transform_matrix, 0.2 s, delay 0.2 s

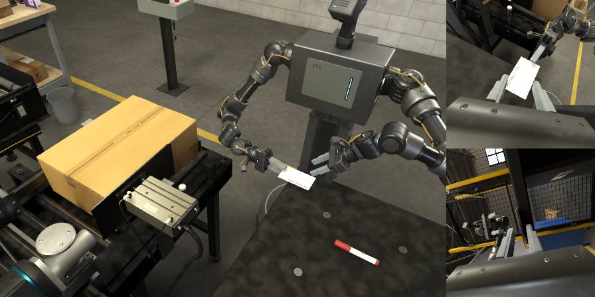R 426 -34 952, 14 99 0, 0 0 -100, 25. L 431 87 1035, 20 -69 -69, -96 -28 0, 51. Camera 1334 270 1888, -63 -41 -66, -54 84 0
right matrix: 0.991 -0.001 0.136 0.426 -0.136 -0.001 0.991 -0.034 -0.001 -1.000 -0.001 0.952; gripper: 0.025
left matrix: 0.195 -0.960 0.199 0.431 -0.667 -0.279 -0.691 0.087 0.719 0.002 -0.695 1.035; gripper: 0.051

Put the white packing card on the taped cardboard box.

right matrix: 0.991 -0.002 0.136 0.432 -0.136 -0.001 0.991 -0.011 -0.002 -1.000 -0.002 0.951; gripper: 0.020
left matrix: 0.168 -0.960 0.223 0.455 -0.568 -0.279 -0.774 0.154 0.805 0.003 -0.593 1.074; gripper: 0.110
